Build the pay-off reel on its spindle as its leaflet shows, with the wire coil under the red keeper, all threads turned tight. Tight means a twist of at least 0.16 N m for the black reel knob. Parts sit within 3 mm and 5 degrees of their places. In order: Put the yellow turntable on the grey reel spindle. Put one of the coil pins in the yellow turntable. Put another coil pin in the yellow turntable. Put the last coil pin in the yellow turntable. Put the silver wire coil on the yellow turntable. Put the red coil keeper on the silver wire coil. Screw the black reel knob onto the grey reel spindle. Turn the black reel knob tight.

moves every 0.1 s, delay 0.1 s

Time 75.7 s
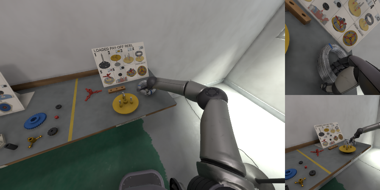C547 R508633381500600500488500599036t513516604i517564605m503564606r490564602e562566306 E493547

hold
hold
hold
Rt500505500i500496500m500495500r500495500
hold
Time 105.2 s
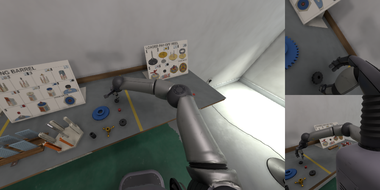C547 R453623362500600500441500581045t512511604i520568605m505568605r492534555e534566309 E493547

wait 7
R500499499
hold
hold
R500502499
R501506499
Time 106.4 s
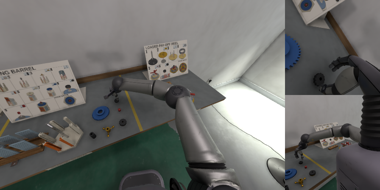C547 R452624362500600500440500580045t512511604i520568605m505568605r492534555e532567309 E493547

R501514499501500499500
R501519498
R500521498
R500520498t500505500i500496500m500496500
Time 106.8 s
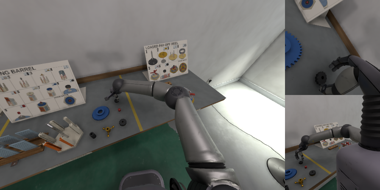C547 R453628362500600500440500580045t512511604i520568605m505568605r492534555e532569310 E493547

R500515499t500506500i500495500m500495500
R500509499m500495500
Rt500504500i500495500m500495500
Rt500504500i500495500m500495500
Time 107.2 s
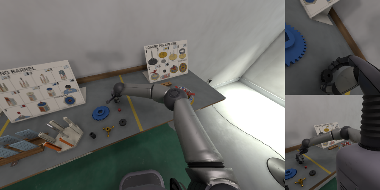C547 R453633362500600500440500580036t512515604i520564605m505564605r492534555e532571310 E493547

R500500499i500495500m500495500
Rt500504500i500495500m500495500
Rt501500500i499500500m500499500
Rt501511498i499496499m500495498r500500499
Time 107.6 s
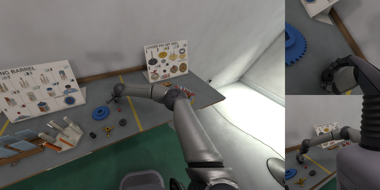C547 R453634362500600500440500580029t512518605i520559605m505559606r492534555e532571310 E493547

Rt502521494i498491497m499491496r500500497
Rt502529490i499487496m499487495
R500496499t502527490i499487496
R501491499t502527490i499486496m500487495r500500498
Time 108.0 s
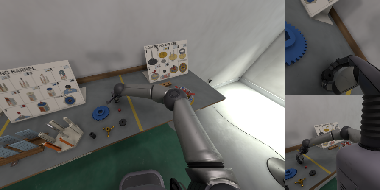C547 R453634362500600500440500580026t513520604i520558605m505558605r492534553e532571310 E493547

R505482496r500500498
R512471492t501519495i498489498m500490497r500500498
R522465487t501518495r500500498
R533467482r500500498
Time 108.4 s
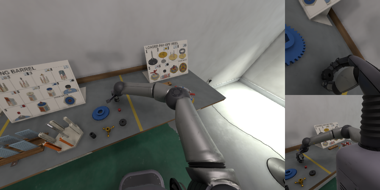C547 R454630361501600501440500580025t512520604i521558605m505558605r492534551e534569310 E493547

R536476480t502520494r500501498
R531487482t502523492i499488496m500489496r500501498
R521495487499500500500t503526491i498486496m500488495
Rt503527490m500487495r500501499
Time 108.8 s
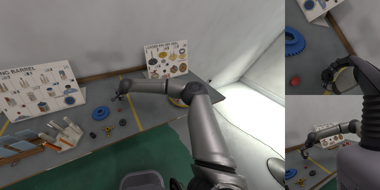C547 R465621356500600501440499580026t512520604i520558606m505558605r492535548e547561308 E493547

Rt502520494i499490497m500491496r500501499
Rt501519495i499490497m500491497
Rr500501499
hold
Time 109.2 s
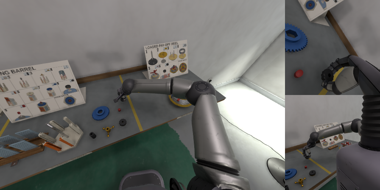C547 R467621354500600500440500580026t512520604i520558605m505558605r492536547e550561308 E493547

B500499500
B503494500
B507484500
B513472500
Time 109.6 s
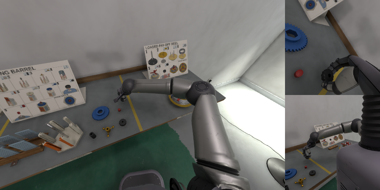C547 R468621354500600500440500580026t512520604i520558605m506558605r492536546e550561308 E493547

B517460500
B522451500
B525444501
B527439501
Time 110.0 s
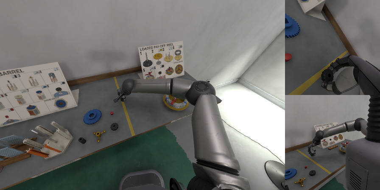C547 R468621354500600500440500580026t512520604i520558605m506558605r492536546e550561308 E493547

B527437500
B527438500
B526441500
Rt503520494 B524447500
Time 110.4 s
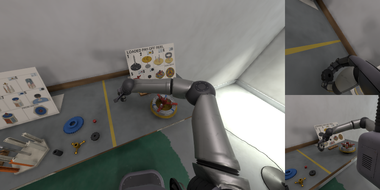C547 R467621354500600500440500580026t512520604i520558605m506558605r492536546e549561308 E493547

B520455500
B516465500
B510476501
B505489500
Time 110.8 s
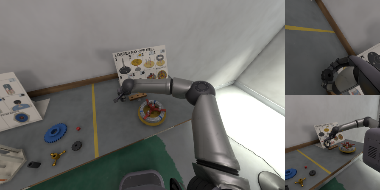C547 R467621354500600500440500580026t513520604i520558605m506558605r492536546e549561307 E493547

R498499498
hold
hold
hold
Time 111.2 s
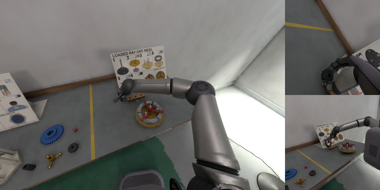C547 R467621354500600500440500580026t513520604i520558605m506558605r492536546e550561308 E493547

hold
hold
hold
R502493498
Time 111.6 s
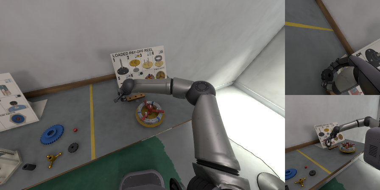C547 R467621354500600500440500580026t513520604i520558605m506558605r492536546e550561308 E493547

R506485496
R515474491
R524466485
R534463479
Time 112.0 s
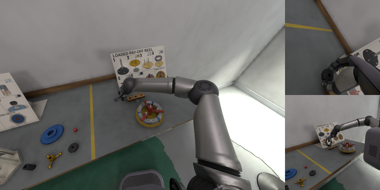C547 R469618353500600500440500580026t513520604i520558605m506558605r492536546e552559307 E493547

R542464475t501521494i499489497
R548470472t501523492i498488497m499489496
R552475470t502526491i498487496m499488496
R554480469t502527490i498486496m499487495
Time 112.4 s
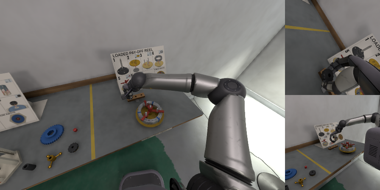C547 R482606346500600501440500580026t512520604i520558605m505558605r492536546e566553301 E493547

R555484469
R553489469
R549495471
R539500477
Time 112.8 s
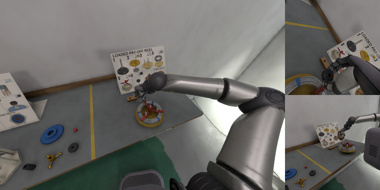C547 R499601337500600501440499580025t512521604i520558605m505558605r492536546e583553289 E493547

R528504483
R515504490
Rt502519494i498489497m500491497
R501500499t502518495
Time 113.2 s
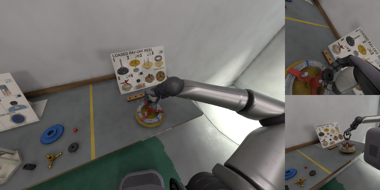C547 R510601331500600500440500580025t512521604i520558605m505558605r492536546e593557281 E493547

hold
Ri499490497
hold
hold
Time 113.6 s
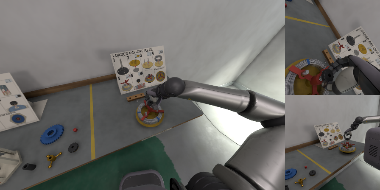C547 R511601330500600500440500580026t512520604i520558605m505558605r492536546e593557280 E493547

hold
R498500500
hold
hold
hold
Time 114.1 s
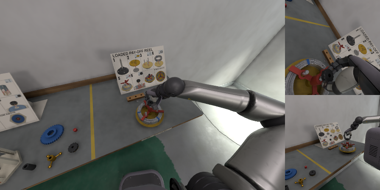C547 R511601330500600500440500580026t512520604i520558605m505558605r492536546e593557280 E493547

hold
R500500500
R500502500
R500503500
R500504500
R500504500
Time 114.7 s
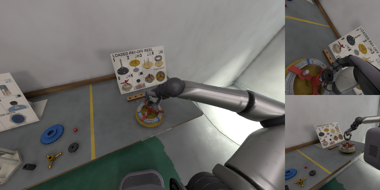C547 R511602331500600500440500580026t512520604i520558605m505558605r492536546e593558280 E493547

R500506500e501506501
R499507500
R499507499
R499505499
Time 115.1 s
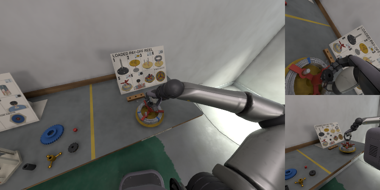C547 R511604331500600500440500580026t512520604i520558605m505558605r492536546e594559280 E493547

hold
Rt501521494i499490498
Rt501520494
Rt502521494
Rt502524492i498488496m500490496
Rt503526491i498487496m500488496
R499501500500512500500t503527490i498486496m500488495
R499501499500533500500
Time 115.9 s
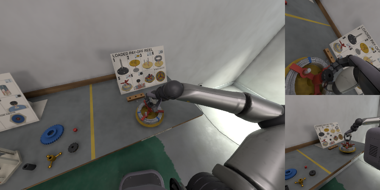C547 R511605331500600500440500580025t512520604i520558605m505557605r492536546e594559281 E493547

R499501499500554500500
R498500500500567500500e463476530
R499500500501573500500
R499500500501575500500
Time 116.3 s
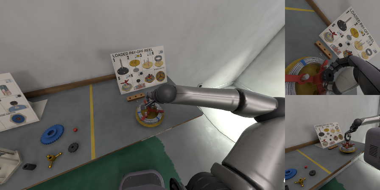C547 R511605331500600499482501598025t511521604i520558605m505558605r492536546e588554286 E493547

R499500500501575499500
R498500500501575499500e434469523
R499501500500575498500e431460511
R499500500501575499500e431459502
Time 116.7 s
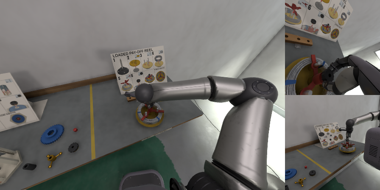C547 R511605331499600499561501579025t511520604i520558605m505558605r492536546e570547296 E493547

R499500500501576499500e438469499
R499500500501576499500e447481499
R500500500501575500500t506527491
R499500500500575500500
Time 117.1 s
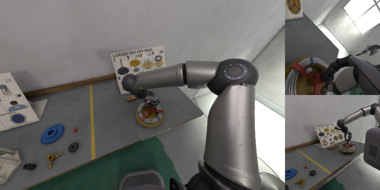C547 R512605331500600500600500508025t511520604i520558605m505558605r492536546e550535297 E493547

R500500500500575500500
R500500501500575500500
R500500501500575500500
R500500500500575500500
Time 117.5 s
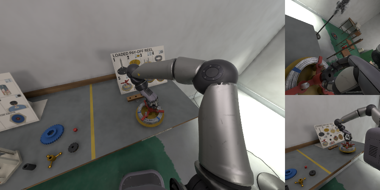C547 R511605330500600500573500431025t512520604i520558605m505558605r492536546e545538299 E493547

R500500500500575500500e536514502
R500500500500575500500e552521500
R500500500499575500500e566529495
R501500500499575501500e570530487
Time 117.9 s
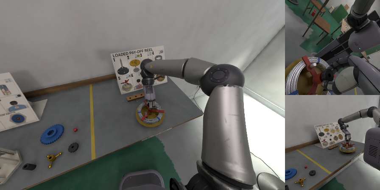C547 R511605331500600501498501400025t512520604i520558605m505558605r492536546e554542300 E493547

R501500500500576501500
R500500500500576501500
R500499500500576501500e551497462
R500500500500575501500
